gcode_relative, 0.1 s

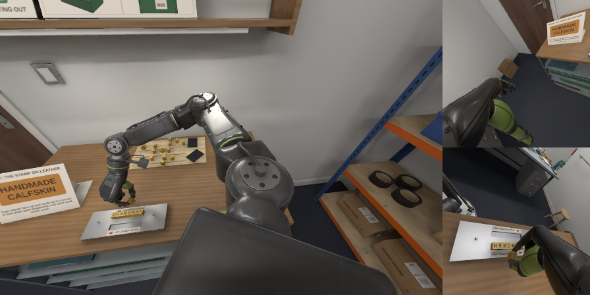R 464 -218 83, 0 -11 -99, 6 99 -11, 6, tips 15 31 124, 16 59 126, 7 45 63, -10 42 56, -22 42 51. L 350 352 384, 0 0 -100, -100 0 0, 96, tips 15 12 123, 21 -106 124, 4 -106 125, -13 -107 122, -28 -104 102. Base. Head -70 42. Camera 50 -78 595, 25 -70 -67, -94 -34 0

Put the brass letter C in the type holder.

T1 G91 G1 X-12.0 Y11.4 Z-1.4 A-0.3 B0.0 C7.1 S0.0
T2 G91 G1 X0.0 Y0.4 Z-0.1
